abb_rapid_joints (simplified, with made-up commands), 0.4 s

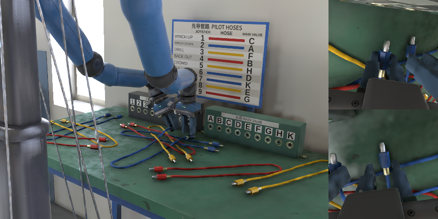R joints -19 31 55 -2 -80 20, 609 -41 44, 12 0 -99, -2 -100 0, 29. L joints -8 30 50 30 -72 -3, 617 38 36, 10 -49 -87, -8 -87 48, 17. Torso joints 804. Base. Camera -584 -830 495, 77 59 -25, 61 -79 2
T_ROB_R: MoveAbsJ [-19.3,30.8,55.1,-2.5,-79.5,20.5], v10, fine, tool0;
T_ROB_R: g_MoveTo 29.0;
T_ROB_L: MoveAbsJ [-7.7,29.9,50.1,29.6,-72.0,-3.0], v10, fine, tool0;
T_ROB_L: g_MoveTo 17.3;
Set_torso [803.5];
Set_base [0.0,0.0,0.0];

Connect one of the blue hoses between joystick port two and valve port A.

T_ROB_R: MoveAbsJ [-19.0,34.4,43.8,-2.2,-72.5,20.8], v150, fine, tool0;
T_ROB_L: MoveAbsJ [-7.6,30.0,49.9,29.7,-72.1,-3.1], v10, fine, tool0;
T_ROB_L: g_MoveTo 0.0;
